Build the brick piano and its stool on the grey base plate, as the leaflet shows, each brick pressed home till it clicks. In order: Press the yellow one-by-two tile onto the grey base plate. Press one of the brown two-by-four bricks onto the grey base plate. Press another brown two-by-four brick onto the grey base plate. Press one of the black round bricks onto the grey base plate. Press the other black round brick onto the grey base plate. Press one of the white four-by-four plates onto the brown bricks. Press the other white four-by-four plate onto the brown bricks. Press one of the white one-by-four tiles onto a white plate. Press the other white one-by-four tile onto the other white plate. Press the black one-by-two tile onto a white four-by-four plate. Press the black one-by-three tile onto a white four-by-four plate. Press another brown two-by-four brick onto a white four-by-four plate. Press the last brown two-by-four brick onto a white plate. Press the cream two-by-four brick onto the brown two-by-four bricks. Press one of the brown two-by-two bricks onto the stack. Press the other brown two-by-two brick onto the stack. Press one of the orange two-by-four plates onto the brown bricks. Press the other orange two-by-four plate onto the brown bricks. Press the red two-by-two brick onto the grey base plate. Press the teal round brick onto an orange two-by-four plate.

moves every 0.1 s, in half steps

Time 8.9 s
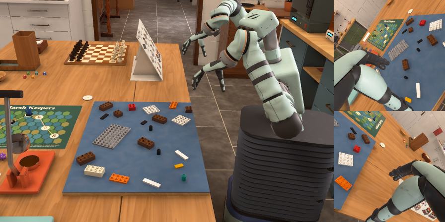C530 R536625605500600500403500525081t513490603i518589604m503590605e590583668 L539619499500600500597500475080t513510603i518411604m503410605e595627455

R503498503 L503496503
R503498500
R505500497494502498500
R509502490486504495500e497504503
R513506482478508491500e497504503
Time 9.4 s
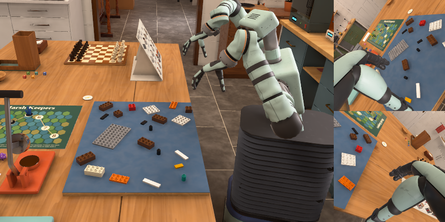C530 R537626603502600495404503527081t513490603i518589604m503590605e589583668 L539619499500600500597500475080t513510603i518411604m503410605e595627455

R518510473469512486500e495508506 L504496501
R522510466461516481500e494512510
R527508460452520476500e494514513
R533502451443528468500e494514516
